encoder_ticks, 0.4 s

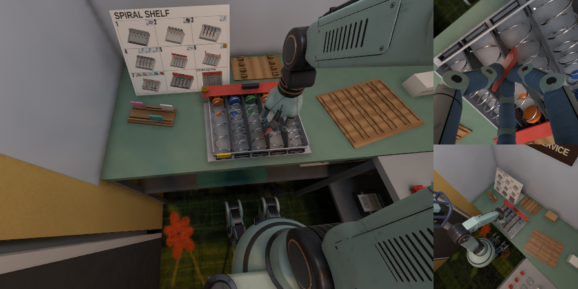R joints -1 -4 125 -1 52 -25, 311 0 136, -6 -2 -100, 89 45 -6, 1, tips 0 -11 147, 6 5 145, -6 5 146. Torso joints 174. Base. Camera 40 205 602, 42 -4 -90, -9 -100 0
2039,1998,3471,2032,2637,1759,1,0,-11,147,6,5,145,-6,5,146,174,0,0,2048

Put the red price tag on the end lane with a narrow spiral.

2258,1991,3540,2084,2586,1799,0,0,3,139,-8,-4,136,8,-5,136,174,0,0,2048
